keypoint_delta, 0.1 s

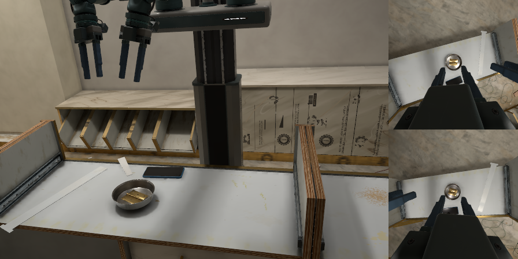R -331 237 993, 3 94 -33, -90 17 41, 40. L -207 238 935, -26 95 -19, -90 -17 41, 40. Camera 695, -3 41 91, 100 8 0

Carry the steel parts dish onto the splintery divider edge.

R500520500 L500520500
